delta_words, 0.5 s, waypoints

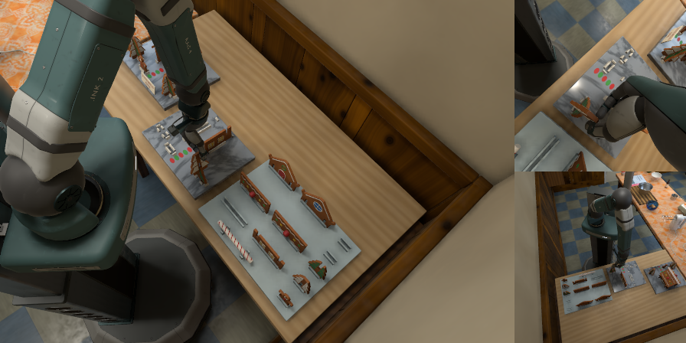R -86 856 484, 40 80 -46, -54 60 59, 0, tips 20 35 123, 19 50 107, 6 44 68. Base. Camera 998, 7 89 45, 100 -8 0

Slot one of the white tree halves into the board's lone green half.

R down 24 tipaway 0t501503499i500500500m500500502 B500500500
